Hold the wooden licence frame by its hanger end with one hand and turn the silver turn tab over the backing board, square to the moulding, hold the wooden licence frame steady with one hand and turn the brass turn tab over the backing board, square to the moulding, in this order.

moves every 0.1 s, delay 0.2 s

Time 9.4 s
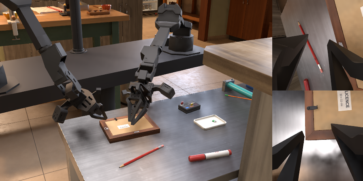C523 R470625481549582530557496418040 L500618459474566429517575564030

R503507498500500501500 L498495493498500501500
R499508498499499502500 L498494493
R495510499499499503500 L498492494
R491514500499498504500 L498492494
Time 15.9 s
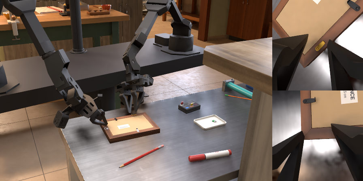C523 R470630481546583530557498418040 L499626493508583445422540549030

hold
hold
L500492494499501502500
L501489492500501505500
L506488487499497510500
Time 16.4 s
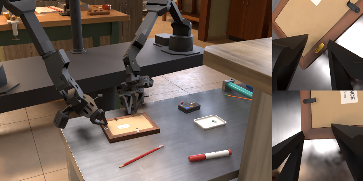C523 R470630481546583531557498418040 L499626493507583444422540549030

L511486483498491515500
L513486481498485518500
L514486483498482518500
L517487485499479516500
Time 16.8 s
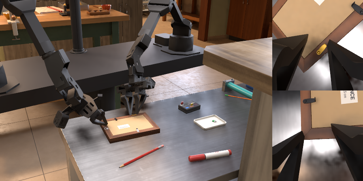C523 R470630481546583531557498418040 L501627491501584446417532547030

L519488487499478513500
L516488490499479510500
L512487493498482507500
L509487493498488504500
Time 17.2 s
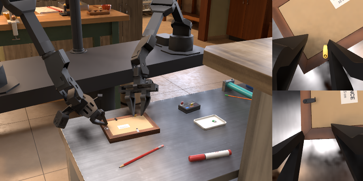C523 R470630481546583531557498418040 L504627490499585447405517528030

hold
hold
hold
hold
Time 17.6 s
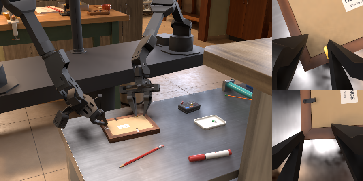C523 R470630481546583531557498418040 L506628490502585448402512516030

R493509500499499502500 L497483492496500502500
R497503499499500501500 L491478493495500503500
R501495498499500499500 L490471492495501504500
R504486498499500497500 L490464493494502503500
R502476498499500496500 L492454497
R498464499499500496511 L495446500494501503515
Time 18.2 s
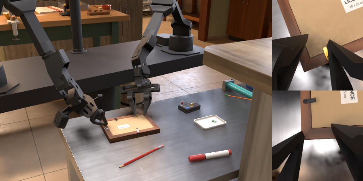C523 R470630481546583530557498418040 L506627490502585447402512515030

R493454500 L498442506
R488452501499500496509 L502441511495501502517
R483453502499500497500 L504442516
R480456503499500497506 L505445519497501501508
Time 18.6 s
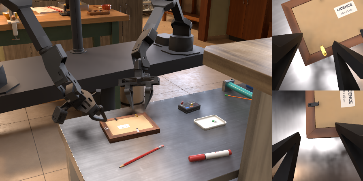C523 R469624481547583530557498418051 L505619491500584445402511516045

R479461503499501498500 L506450520
R480468503 L506457519
R486477502499500499500 L504466513
R492484500
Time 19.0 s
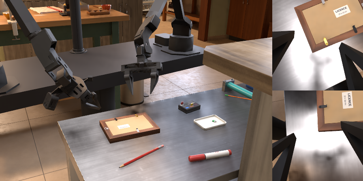C523 R463612482548582530557497418066 L507608498500584445402511516066

hold
hold
hold
hold
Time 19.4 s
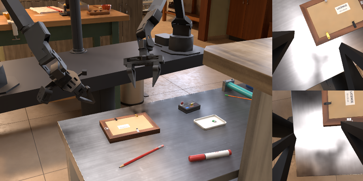C523 R459609483547583530557497418066 L509604501500584446402511516066

R502491499
hold
hold
hold
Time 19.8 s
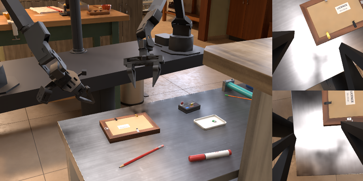C523 R458609483547583530557497418066 L509604502500584446402511516066

hold
hold
hold
hold
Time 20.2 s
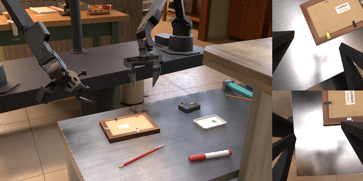C523 R458609483547583530557498418066 L509604502500584446402511516066

done
